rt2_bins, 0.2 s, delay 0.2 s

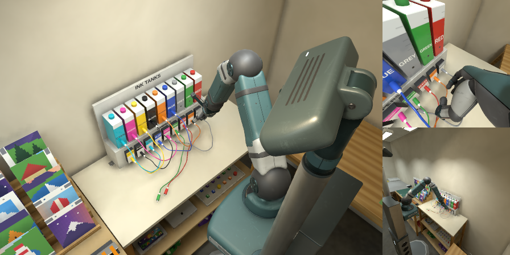R 558 -228 142, 40 41 -82, 14 -91 -39, 13, tips 17 27 106, 17 67 107, 7 43 74. Base. Camera -110 531 1197, 46 -50 -74, -73 -68 1

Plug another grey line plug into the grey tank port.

0 115 131 121 115 127 146 218 128 128 128 128 128 128 128 128 128 128 128 128
